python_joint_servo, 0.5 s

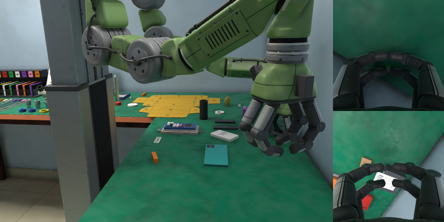R joints 32 -7 75 50 106 163 48, 450 -429 200, 0 0 -100, 90 44 0, 14, tips 18 -15 130, 18 15 130, -18 14 130, -18 -14 130. L joints -3 12 44 31 33 -105 -15, 579 167 4, 1 -1 -100, -63 78 -1, 0, tips 18 7 131, 18 -7 131, -18 -10 131, -18 11 131. Torso joints 703. Base. Camera 352 -886 398, -19 94 -27, 98 19 -3
right.servo_j([0.562, -0.128, 1.313, 0.874, 1.855, 2.853, 0.835])
right.gripper.move(0.014)
right.move_thumb(0.018, -0.015, 0.130)
right.move_index(0.018, 0.015, 0.130)
right.move_middle(-0.018, 0.014, 0.130)
right.move_ring(-0.018, -0.014, 0.130)
left.servo_j([-0.057, 0.205, 0.768, 0.543, 0.580, -1.824, -0.260])
left.gripper.move(0.000)
left.move_thumb(0.018, 0.007, 0.131)
left.move_index(0.018, -0.007, 0.131)
left.move_middle(-0.018, -0.010, 0.131)
left.move_ring(-0.018, 0.011, 0.131)
torso.move(0.703)
base.move(0.000, 0.000, 0.000)

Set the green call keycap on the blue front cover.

right.servo_j([0.562, -0.129, 1.314, 0.874, 1.855, 2.854, 0.835])
left.servo_j([-0.067, 0.140, 0.855, 0.586, 0.623, -1.915, -0.339])
left.move_thumb(0.018, 0.007, 0.129)
left.move_index(0.018, -0.004, 0.128)
left.move_middle(-0.018, -0.005, 0.129)
left.move_ring(-0.018, 0.006, 0.129)
